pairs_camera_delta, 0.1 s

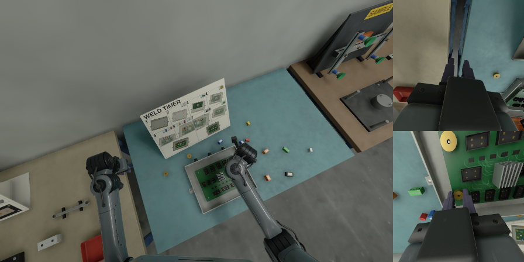R 195 165 817, 0 36 93, -91 39 -15, 22. L -344 192 760, 0 36 93, 94 -32 12, 22. Base. Camera 1714, 0 -36 -93

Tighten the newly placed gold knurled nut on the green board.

R: position x=-1 y=+0 z=+0 rotation rx=+0.0 ry=+4.5 rz=+11.5 grip=-9 | L: position x=+0 y=+0 z=+0 | base forward=+0 left=+0 turn_left=+0.0
